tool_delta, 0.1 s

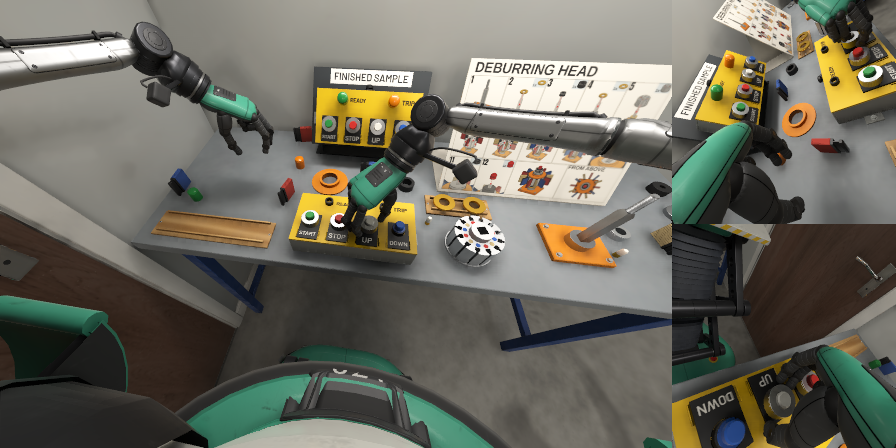R 64 390 273, 1 100 -2, -88 0 -47, 45, tips 15 16 124, 24 77 125, 7 76 125, -10 40 66, -22 39 60. L -206 331 453, -1 100 0, -97 -1 -23, 46, tips 15 -16 124, 24 -77 126, 6 -77 126, -10 -40 66, -21 -39 60. Base. Head 9 49. Camera 464, -1 82 57, 100 2 0

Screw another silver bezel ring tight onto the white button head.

R499501499501498436501t500500500m500501500r500500499l500500500 L500500500500500500499t501500500i500500500m500501500r500500500l501500500 B500500500 E500500
